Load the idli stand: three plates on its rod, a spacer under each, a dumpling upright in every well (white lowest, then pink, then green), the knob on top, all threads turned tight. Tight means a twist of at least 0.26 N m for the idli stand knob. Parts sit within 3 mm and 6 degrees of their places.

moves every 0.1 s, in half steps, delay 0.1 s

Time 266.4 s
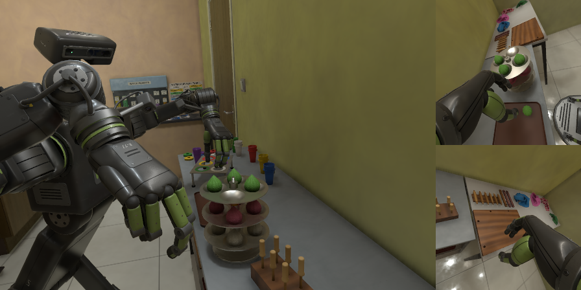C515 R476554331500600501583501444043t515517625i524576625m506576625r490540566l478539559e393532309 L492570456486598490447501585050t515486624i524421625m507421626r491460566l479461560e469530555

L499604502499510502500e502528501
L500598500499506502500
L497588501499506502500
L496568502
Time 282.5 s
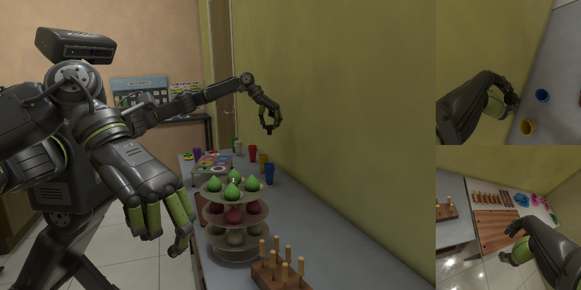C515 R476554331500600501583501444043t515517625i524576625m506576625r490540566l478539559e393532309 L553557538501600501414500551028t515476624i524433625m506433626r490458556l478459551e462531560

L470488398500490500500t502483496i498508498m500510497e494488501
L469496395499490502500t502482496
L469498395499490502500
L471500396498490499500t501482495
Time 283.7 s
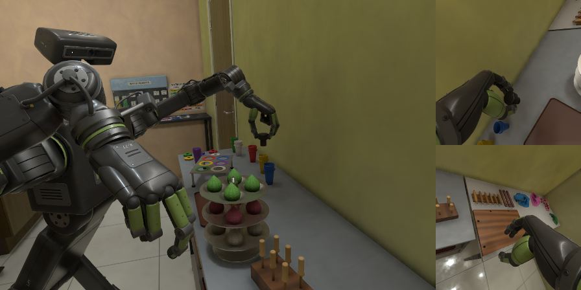C515 R476554331500600501583501444043t515517625i524576625m506576625r490540566l478539559e393532309 L535553472501600501404501529028t515476624i524433625m507433626r489457556l478458551e475520546

L470498398500488500500
L470498398500488500500e539468416
L468498400498490499500e532466411
L467496402498490499500e527470404
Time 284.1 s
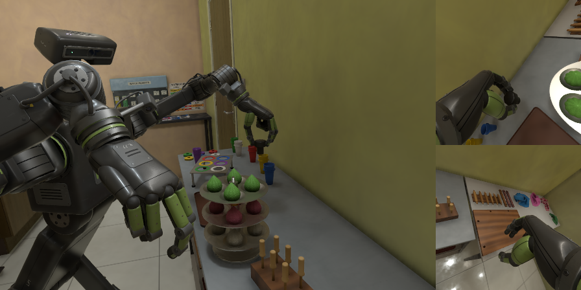C515 R476554331500600501583501444043t515517625i524576625m506576625r490540566l478539559e393532309 L529553450501600501402501521028t515476624i524433625m507433626r489457556l478458551e484513529

L461498405500488500500e522474405
L449498409499488502500e515476405
L436496425498490499500e504476418
L426496442498490499500e499478431
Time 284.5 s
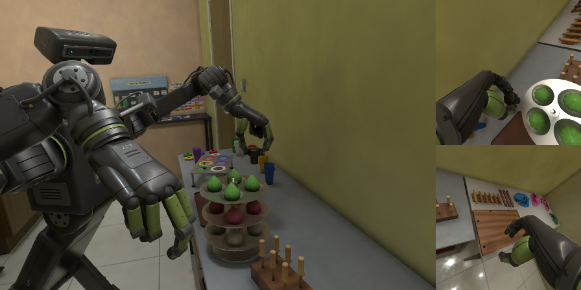C515 R476554330500600501583501444043t515517625i524576625m506576625r490540566l478539559e393532309 L521553428501600500401501513028t515476624i524433625m507433626r489457556l478458551e488507509

L430498461500492500500e495480447
L448498477500494500500
L469498490
L488498497
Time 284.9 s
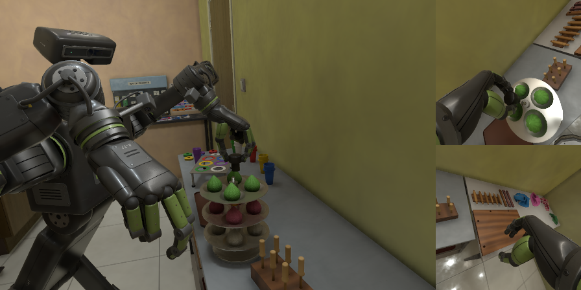C515 R476554330500600501583501444043t515517625i524576625m506576625r490540566l478539559e393532309 L507553418501600500400501507028t515476624i523433625m507433626r489457556l478458551e488503498

L499498502499500502500
hold
L498498503
L497502501
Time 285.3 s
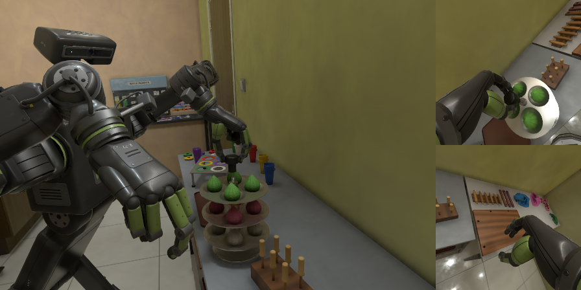C515 R476554330500600501583501444043t515517625i524576625m506576625r490540566l478539559e393532309 L506553417501600500400501507028t515476624i524433625m507433626r489457556l478458551e488503497

L498508499
L499512497
L498512499i499508498m499511496
L499512502
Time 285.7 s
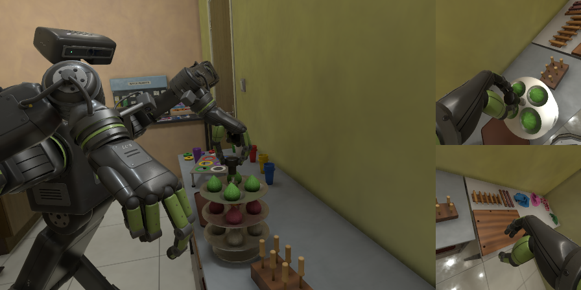C515 R476554330500600501583501444043t515517625i524576625m506576625r490540566l478539559e393532309 L506555417501600500400501507028t515476624i524433625m507433626r489457556l478458551e488503496

L498510503
L498508503
L498510503
L498514503
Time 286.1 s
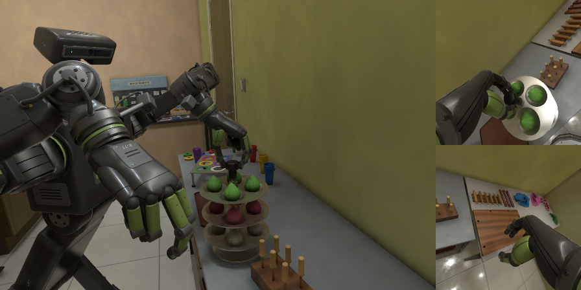C515 R476554330500600501583501444043t515517625i524576625m506576625r490540566l478539559e393532309 L506557416501600499400501507028t515476624i524433625m506434626r489457556l478458551e489504496

L498516503502500501500
L500518504
hold
L499516506t500482496m500509497
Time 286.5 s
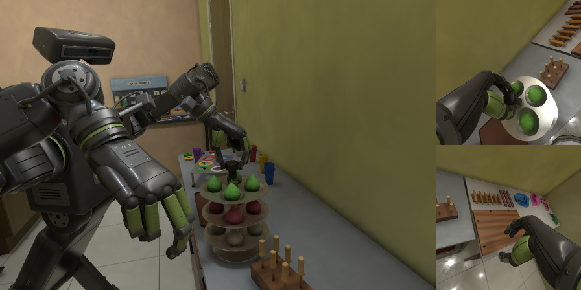C515 R476554330500600501583501444043t515517625i524576625m506576625r490540566l478539559e393532309 L506558416501600499400502507028t515477624i524434625m506435625r489457556l478458551e489505495

hold
hold
L499506506
L497498508
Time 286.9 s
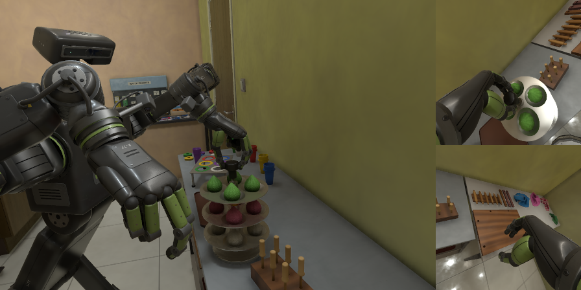C515 R476554330500600501583501444043t515517625i524576625m506576625r490540566l478539559e393532309 L506558416501600499400501507028t515477624i523434625m506435625r489457556l478458551e489505495

L498492511502498501500
L496488514
L495488511
L496492507
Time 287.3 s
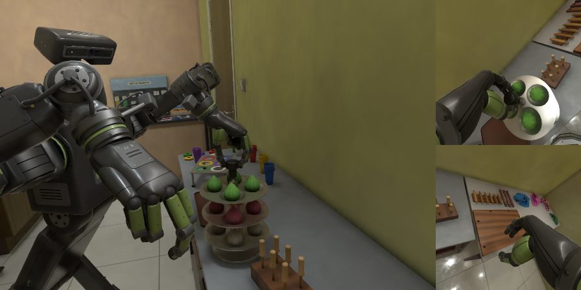C515 R477554330500600501583501444043t515517625i524576625m506576625r490540566l478539559e393532309 L506557418501600500400501506028t514477624i524434625m506434625r489457556l478458551e488504496

hold
hold
hold
hold
